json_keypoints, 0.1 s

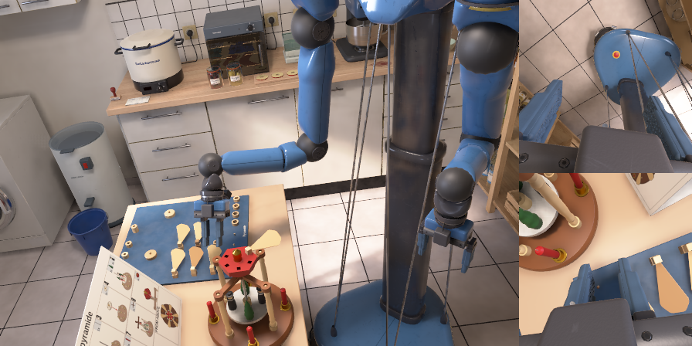R 485 -327 143, 47 28 -84, 49 -87 -1, 30. L 220 235 175, 0 0 -100, 0 -100 0, 94. Base. Camera 1005 470 1008, -56 -60 -57, -65 75 -14
{"right": {"points": [428.5, -360.1, 243.1, 473.2, -305.2, 143.1, 497.7, -348.5, 142.7]}, "left": {"points": [219.6, 235.6, 295.0, 220.3, 178.3, 175.2, 219.8, 292.3, 174.9]}, "base": [0.0, 0.0, 0.000]}

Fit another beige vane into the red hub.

{"right": {"points": [431.6, -386.7, 203.7, 469.2, -327.9, 102.9, 498.6, -367.9, 102.8]}, "left": {"points": [219.7, 235.4, 295.0, 220.3, 178.2, 175.1, 219.9, 292.2, 174.9]}}
